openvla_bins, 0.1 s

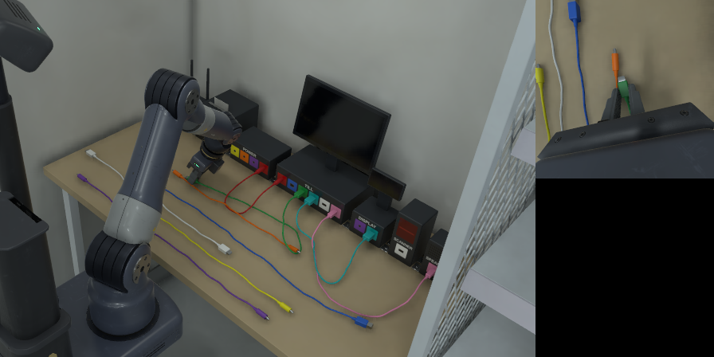R -207 -3 1853, -44 57 70, 49 -50 72, 17. Base. Camera 1969, 8 -79 -61

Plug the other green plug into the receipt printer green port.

129 124 125 129 128 128 34 128 128 128
